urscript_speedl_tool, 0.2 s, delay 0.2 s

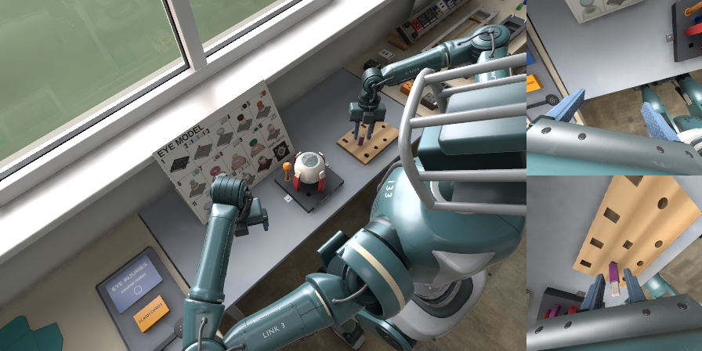R 271 907 698, -2 96 -27, 100 0 -9, 34. L -116 756 299, 0 100 0, 98 0 19, 100. Base. Camera 970, -8 85 52, 100 9 0

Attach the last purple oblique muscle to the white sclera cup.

speedl(in_tool([0.000, 0.000, 0.000, 0.00, 0.00, 0.00]), a=5) # right
rq_move(239) # right
speedl(in_tool([0.000, 0.000, 0.000, 0.00, 0.00, 0.00]), a=5) # left
rq_move(23) # left
set_base([0.000, 0.000, 0.00])
